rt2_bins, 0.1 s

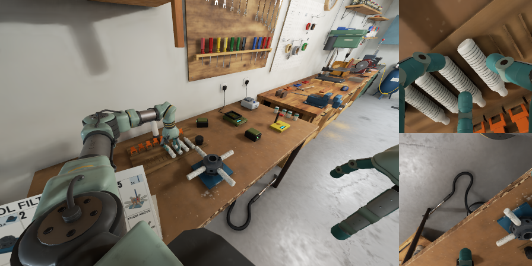R 365 -115 374, 0 0 -100, 0 100 0, 142, tips 0 -82 147, 71 41 147, -71 41 147. L 465 544 88, 0 0 -100, -91 41 0, 51, tips 0 34 146, 29 -17 147, -29 -17 147. Base. Head 38 36. Camera 95 56 627, 64 50 -59, 61 -79 0

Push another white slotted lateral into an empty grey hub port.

0 128 128 128 128 128 128 0 128 128 128 128 128 128 128 128 128 129 131 124 129 128 129 163 128 128 128 128 128 128 128 128 128 128 128 128 128 128
